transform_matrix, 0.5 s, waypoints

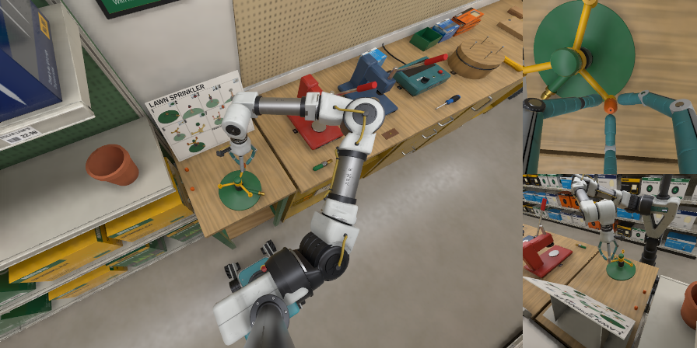R 493 -169 110, 0 0 -100, 90 -44 0, 24, tips 0 -18 198, 16 9 198, -16 10 198. Camera 93 -37 907, 37 -20 -91, -48 -88 0
matrix: 0.439 0.899 -0.002 0.493 0.899 -0.439 0.001 -0.169 0.000 -0.002 -1.000 0.110; gripper: 0.024; thumb: 0.000 -0.018 0.198; index: 0.016 0.009 0.198; middle: -0.016 0.010 0.198

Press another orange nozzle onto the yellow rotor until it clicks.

matrix: 0.710 0.704 0.000 0.504 0.704 -0.710 0.001 -0.153 0.001 -0.001 -1.000 0.141; gripper: 0.032; thumb: 0.000 -0.022 0.199; index: 0.019 0.012 0.199; middle: -0.019 0.011 0.199
